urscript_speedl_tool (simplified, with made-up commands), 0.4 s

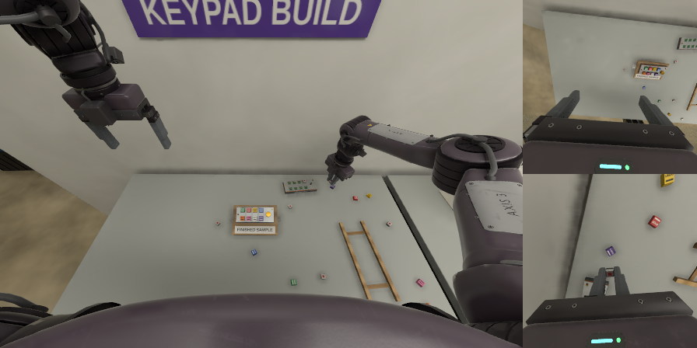R 315 629 463, 0 100 0, 42 0 -91, 15. L -275 263 300, 0 100 0, 100 0 0, 110. Base. Head 0 51. Camera 695, 0 78 62, 100 0 0

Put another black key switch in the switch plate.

right: speedl(in_tool([-0.192, -0.070, 0.012, 0.00, 0.01, 0.47]), a=5)
right: rq_move(255)
left: speedl(in_tool([0.001, -0.001, 0.000, 0.00, 0.00, 0.00]), a=5)
left: rq_move(0)
set_base([0.000, 0.000, 0.000])
set_head([0.00, 0.00])
